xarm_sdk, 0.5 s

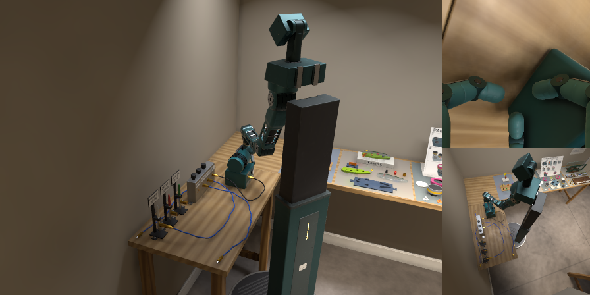R 474 -87 875, -21 29 -93, -57 74 36, 35, tips 0 -23 137, 25 14 138, -23 13 138. Base. Camera -1116 1014 1930, 78 -46 -43, -50 -86 1
arm.set_servo_cartesian([474.2, -87.3, 875.3, 159.0, 0.3, -142.8])
arm.set_gripper_position(202)
arm.move_thumb(0.0, -23.1, 136.6)
arm.move_index(24.6, 14.2, 138.4)
arm.move_middle(-22.6, 13.1, 138.0)
base.move(0.0, 0.0, 0.0)

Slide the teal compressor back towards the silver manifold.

arm.set_servo_cartesian([474.4, -88.1, 874.1, 159.1, 0.1, -142.7])
arm.set_gripper_position(182)
arm.move_thumb(0.0, -23.7, 136.8)
arm.move_index(20.4, 12.5, 137.0)
arm.move_middle(-22.4, 12.7, 136.9)
base.move(-0.1, 0.0, 0.0)
